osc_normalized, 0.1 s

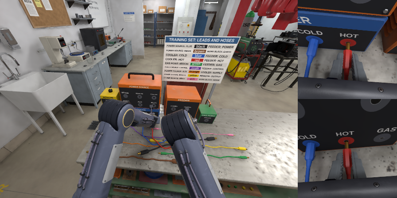R 657 -176 52, 72 -1 -69, -1 -100 0, 15. L 659 40 53, 72 0 -69, -1 -100 0, 15. Base. Camera 61 9 690, 80 8 -59, 10 -100 0

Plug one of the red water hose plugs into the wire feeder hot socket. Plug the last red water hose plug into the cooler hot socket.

[0.031, 0.000, -0.001, 0.000, 0.000, 0.000, 0.99, 0.030, 0.000, 0.001, 0.000, 0.000, 0.000, 0.99, 0.000, 0.000, 0.000]
